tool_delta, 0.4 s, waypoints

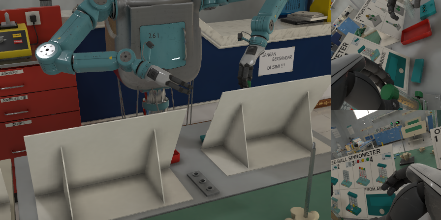R 54 468 1362, 83 50 25, 29 0 -96, 58, tips 15 10 124, 24 83 125, 6 83 125. L 280 488 1427, 0 100 0, 49 0 87, 24, tips 15 -26 124, 25 -65 125, 7 -66 125. Base. Camera 684, -1 38 93, 100 3 0

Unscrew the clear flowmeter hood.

R500500500500500500501t500500500i500500500m500500500 L500499500500500436485t503485496i498508498m500508497 B500500500
